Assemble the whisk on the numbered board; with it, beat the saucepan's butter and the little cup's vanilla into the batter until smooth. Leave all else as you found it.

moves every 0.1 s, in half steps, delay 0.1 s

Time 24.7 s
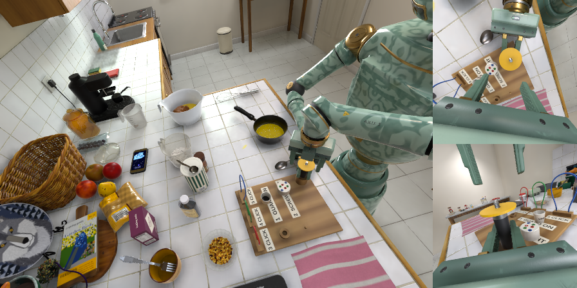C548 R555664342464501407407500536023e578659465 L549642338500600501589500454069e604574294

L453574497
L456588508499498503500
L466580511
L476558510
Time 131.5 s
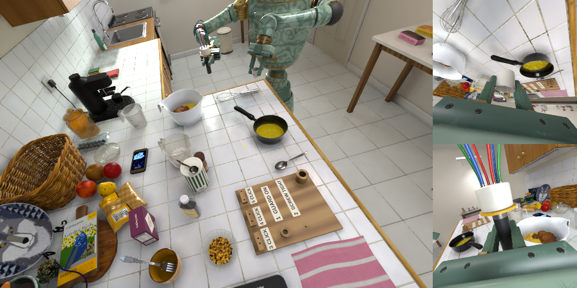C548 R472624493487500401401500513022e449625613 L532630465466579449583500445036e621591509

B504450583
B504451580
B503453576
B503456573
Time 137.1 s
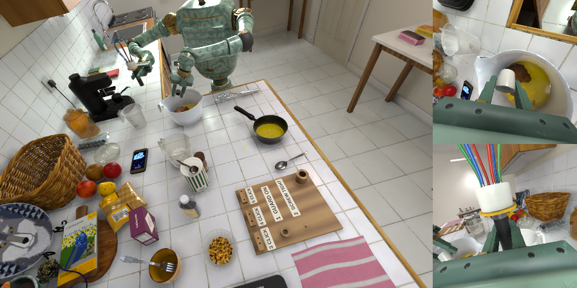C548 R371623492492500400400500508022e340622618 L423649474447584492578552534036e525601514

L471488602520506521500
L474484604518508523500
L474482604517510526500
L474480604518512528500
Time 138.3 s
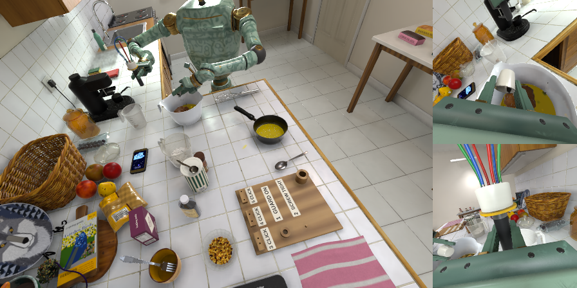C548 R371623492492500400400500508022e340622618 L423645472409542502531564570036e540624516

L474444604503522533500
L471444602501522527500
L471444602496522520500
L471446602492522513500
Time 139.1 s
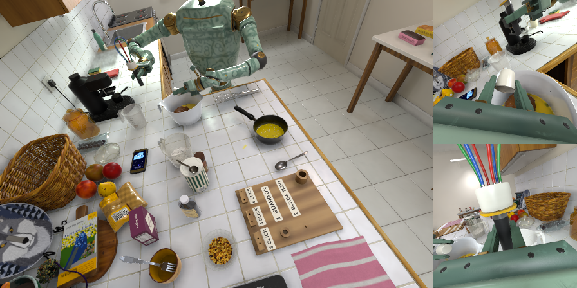C548 R371623492492500400400500508022e340622618 L424643471404526503519562576036e541632519

hold
hold
hold
hold
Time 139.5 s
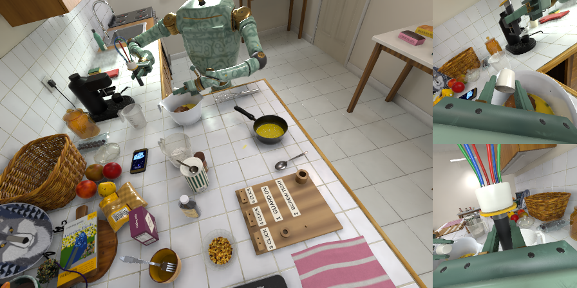C548 R371623492492500400400500508022e340622618 L424643471404526503519562576036e541632519

hold
hold
hold
hold
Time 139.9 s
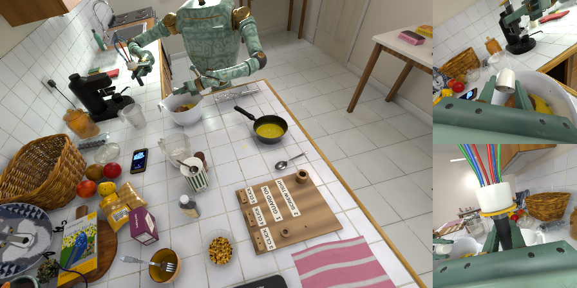C548 R371623492492500400400500508022e340622618 L424643471404526503519562576036e541632519

hold
hold
hold
hold
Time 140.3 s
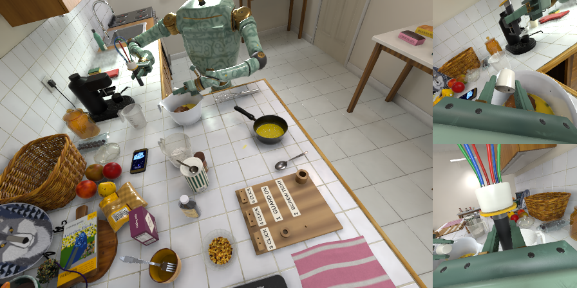C548 R371623492492500400400500508022e340622618 L424643471404526503519562576036e541632519

hold
hold
L470456607484524497500
L469464609478526484500
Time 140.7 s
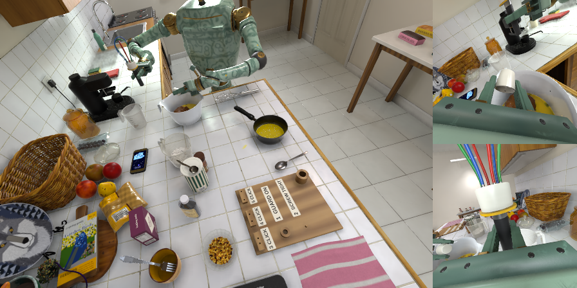C548 R371623492492500400400500508022e340622618 L424643471404529503521563575036e541631519

L467476610469530464500
L465488611463532447500
L470494611459536440500
L475500614456540437500
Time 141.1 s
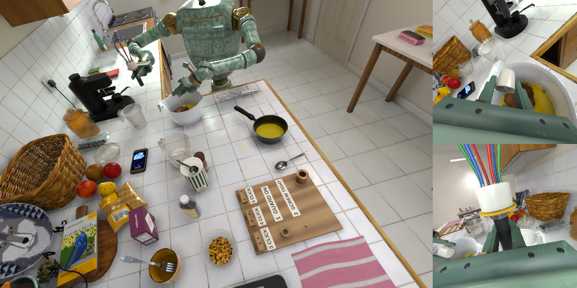C548 R371623492492500400400500508022e340622618 L423647472420560499548563561036e536615514

L479504615454550439500
L483504613456558443500e371460505
L487508614456564449500e383478510
L491508611454570456500e401494512
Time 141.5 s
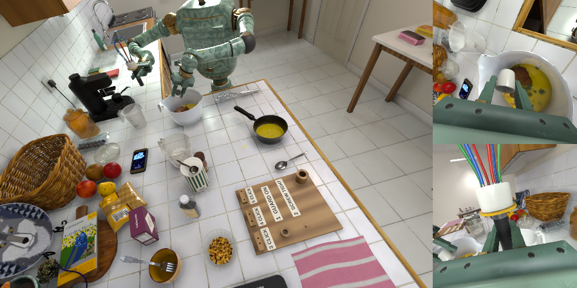C548 R371623492492500400400500508022e340622618 L424649474450586490582550528036e524600514

L494510608456574464500
L499510599458574470500
L511506589460568475500
L526496578464560480500
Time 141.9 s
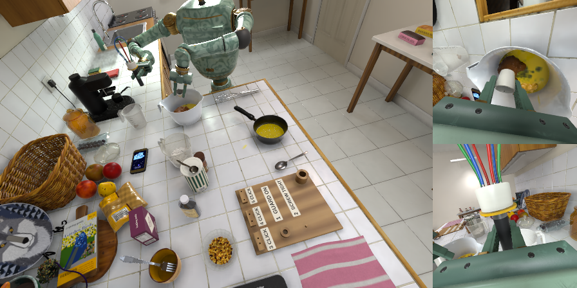C548 R371623492492500400400500508022e340622618 L428651476465591477593530479036e522596514

L549478566472546486500
L571466554480532490500
L587456545485522494500
L594456540488516496500e549508502
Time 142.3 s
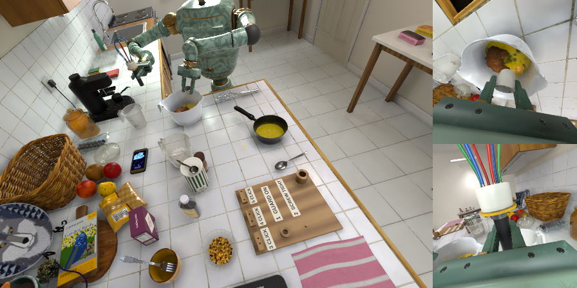C548 R371623492493500400400500507022e340622618 L445644472468588465590517460036e537593515

L592474541488514496500e553516506
L589500544487514494500
L584538548487514494500
L580568549487516494500
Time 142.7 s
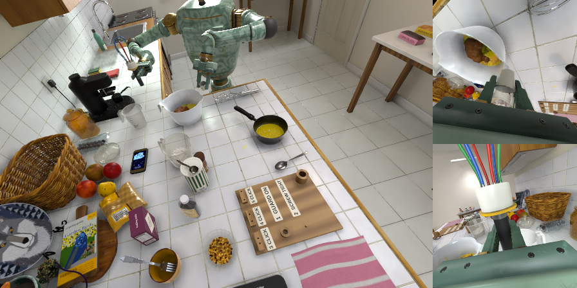C548 R371623492493500400400500507022e340622618 L466642469470585456590510459036e557594519

L576584550488514496500
L573586549488512496500
L566586547488512496500
L555584545491512497500
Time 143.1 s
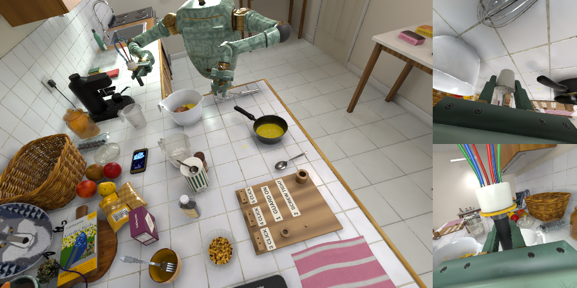C548 R372623492493500400400500507022e340622618 L486659469473581448590503457036e574606527

L534576544493512498500
L511564540496510499500
L494546540e456526470
L486528539
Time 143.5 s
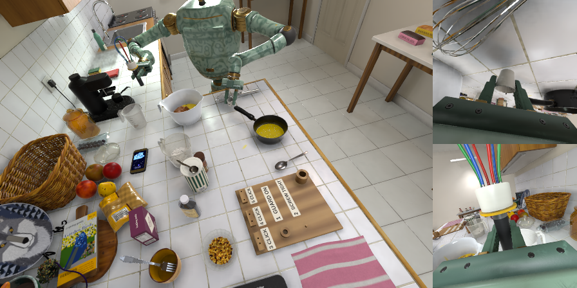C548 R371623492492500400400500508022e340622618 L494673470474579444590499457036e579612531

L481512538
L479504539
hold
hold
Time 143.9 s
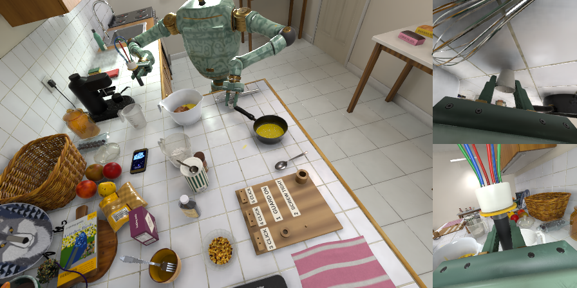C548 R371623492492500400400500508022e340622618 L494675469474579444590499457036e579613531

hold
hold
L479500539503510503500
L479502539
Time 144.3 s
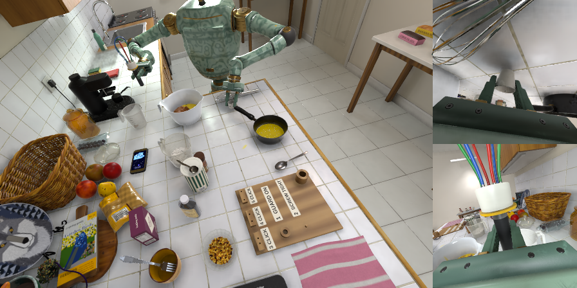C548 R371623492492500400400500508022e340622618 L494675469474579444590500457036e579613531

hold
L479500539
hold
hold
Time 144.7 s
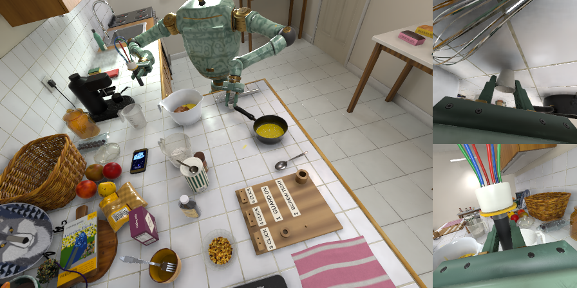C548 R371623492492500400400500508022e340622618 L494675469474579444590500457036e579613531

L480502541
L480508541
L480510541
L479510539
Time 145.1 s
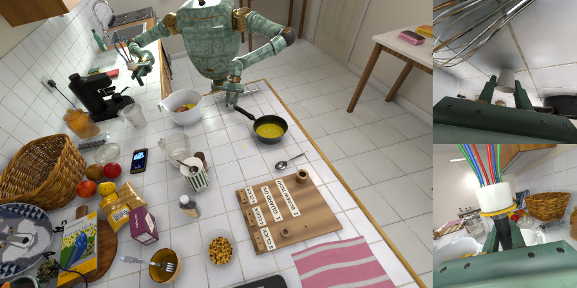C548 R371623492492500400400500508022e340622618 L494676469474579444590500457036e579613531

L479510539
L479510539
L480510541
L480510541
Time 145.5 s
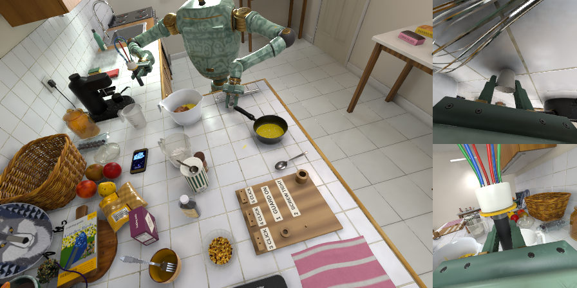C548 R371623492492500400400500508022e340622618 L494679469474579444590500457036e579615531

L479510539
L479498539
hold
hold
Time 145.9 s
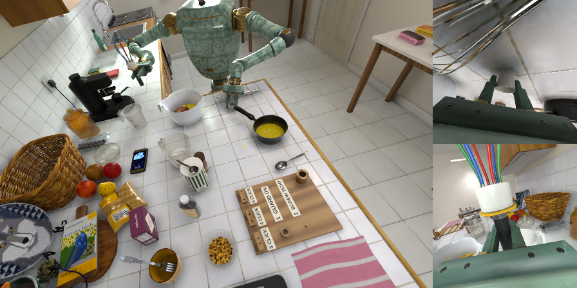C548 R371624492493500400400500507022e340622618 L494679469474579444590500457036e579615531

hold
hold
hold
L479500539503510501522
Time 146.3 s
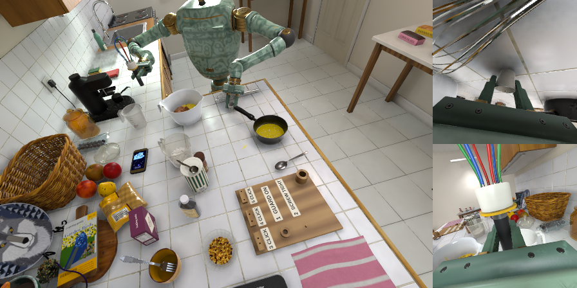C548 R371623492492500400400500508022e340622618 L494679469474579444590500457036e579615531

hold
hold
hold
L480494542
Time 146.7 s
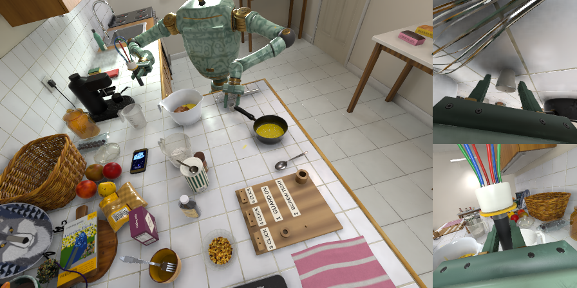C548 R371623492492500400400500508022e340622618 L494679469474579444590500457058e579615531

L484484547
L491468556502510499500
L496452563501512497500
L499448559499518485497
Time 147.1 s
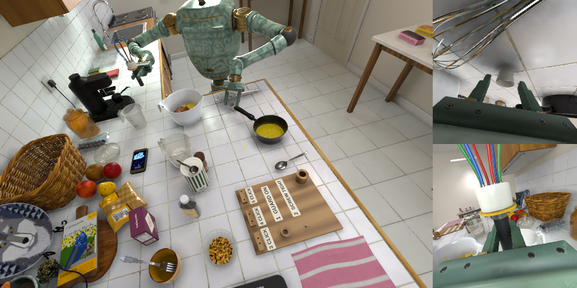C548 R371623492493500400400500507022e340622618 L496673472475579444590498457058e581612533

L501454546496528468500
L499464530491540448500
L500472513487552429500
L501478504485558417497
